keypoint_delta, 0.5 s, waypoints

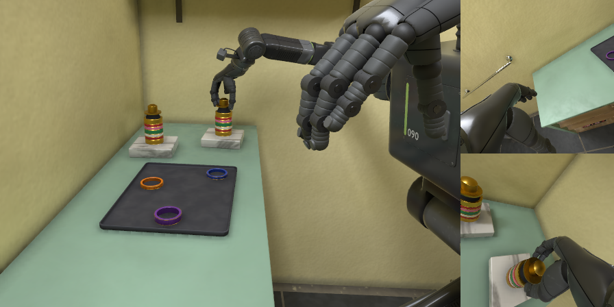R -16 264 1148, 1 100 0, -68 1 74, 50, tips 16 14 124, 25 78 126, 6 80 126, -10 41 56, -22 42 51. L 128 87 298, 0 100 0, 99 0 14, 96, tips 15 12 123, 21 -106 124, 4 -106 125, -13 -107 122, -28 -104 102. Base. Camera 1179, 1 36 93, 100 -2 0

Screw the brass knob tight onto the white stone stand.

R501499500526501563472500433t500499500i499504500m500504500r500499506l501497506 L500500500 B500500500
